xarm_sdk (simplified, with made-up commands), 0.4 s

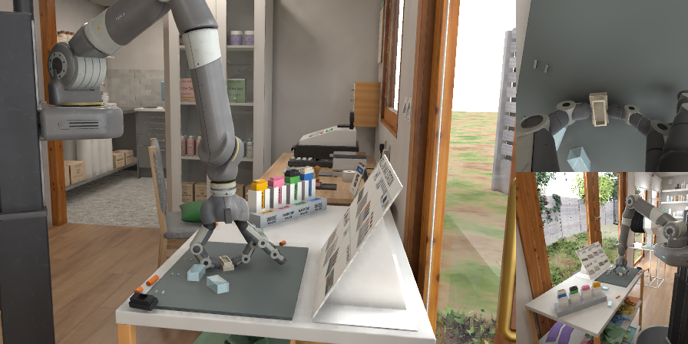R 342 -376 12, 5 -1 -100, 97 -22 5, 23, tips 0 -29 157, 30 123 158, 0 18 159, -30 124 158. Base. Camera -69 -1455 438, 41 90 -17, 91 -41 1
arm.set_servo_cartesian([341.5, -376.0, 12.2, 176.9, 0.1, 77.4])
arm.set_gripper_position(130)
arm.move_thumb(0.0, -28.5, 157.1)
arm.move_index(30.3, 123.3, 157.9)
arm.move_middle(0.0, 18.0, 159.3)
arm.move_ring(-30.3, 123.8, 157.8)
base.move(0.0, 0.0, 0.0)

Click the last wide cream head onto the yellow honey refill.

arm.set_servo_cartesian([342.1, -376.1, 11.2, 176.7, 0.1, 77.5])
arm.set_gripper_position(33)
arm.move_thumb(0.0, -13.1, 150.9)
arm.move_index(30.3, 110.6, 167.8)
arm.move_middle(0.0, -3.6, 147.6)
arm.move_ring(-30.3, 110.5, 168.2)
